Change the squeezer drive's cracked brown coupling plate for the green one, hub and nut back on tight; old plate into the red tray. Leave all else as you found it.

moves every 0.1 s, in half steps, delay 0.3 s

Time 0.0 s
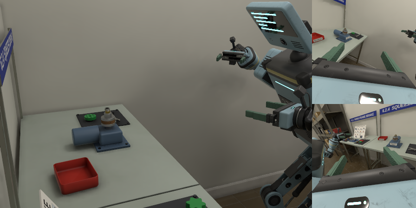C518 R595571640457507410410497543110e679603723 L584584485435507575575497566110e674634449

hold
R500494500 L500494500
R502482501e488510497 L502482501e505478496
R503468499499500502500e480508495 L502466501499500502500e510460494
R503454499e477496496 L502452501e509448493
R502446501e473484498 L500444500e505442491
R502448501502500501500e478478498 L501448498e506444494
R500456500e488474497 L501456498e507452500
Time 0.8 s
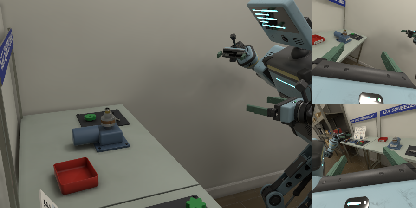C518 R596566640457506410410496543110e676604722 L584578485435507575575498566110e675629448

R500456500e490470497 L502456501502500501500e508452502
R502454501499500502500e492468498 L502452501501500503500e509448501
R502454501e492468498 L500454500e507448500
R500458500e492470498 L500458500e506450501
R500462500e493470496 L500462500e508452502
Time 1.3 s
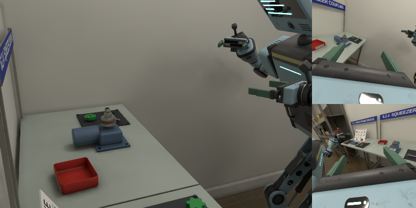C518 R596552640457506410410495542110e671598722 L585564485435506575575498566110e676615447

R498466499501500498500e494474494 L498468499e511452502
R496476500e496478491 L497480498499500497500e513456505
R494492499500500496500e497492489 L496496500500500496500e513468505
Re495504492 L496508500e509488501
R497506501
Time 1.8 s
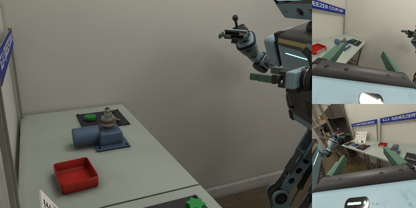C518 R596541640457506410410495542110e669590721 L585554485435506575576498565110e679602447

hold
hold
hold
B503500500
B509500501
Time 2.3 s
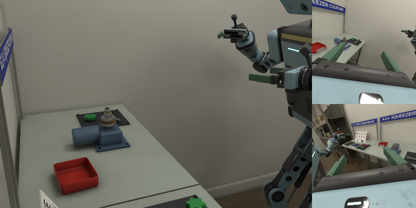C518 R595542640457507410409497542110e668589719 L584555485435507575575497566110e680598448

B518500503
R494500499 B528500504
B538500505
B546500505
B552501506
